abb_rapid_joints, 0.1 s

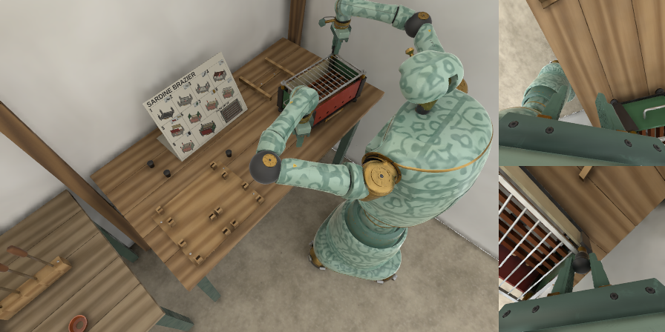R joints 115 46 -102 70 136 -112 8, 595 -360 994, 0 0 -100, 79 -62 0, 26. L joints 119 45 -97 125 137 -106 -15, 401 167 996, 0 0 -100, 79 -61 0, 51. Torso joints 260. Base. Camera 41 765 1912, 38 -36 -85, -73 -69 -4
T_ROB_R: MoveAbsJ [114.8,46.3,-101.7,70.4,136.0,-111.8,7.9], vmax, fine, tool0;
T_ROB_R: g_MoveTo 26.4;
T_ROB_L: MoveAbsJ [119.2,45.4,-97.1,125.4,137.3,-106.3,-15.1], vmax, fine, tool0;
T_ROB_L: g_MoveTo 50.5;
Set_torso [260.1];
Set_base [0.0,0.0,0.0];

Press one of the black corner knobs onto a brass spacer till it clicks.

T_ROB_R: MoveAbsJ [114.8,46.1,-101.6,70.2,136.1,-111.9,7.9], vmax, fine, tool0;
T_ROB_R: g_MoveTo 40.4;
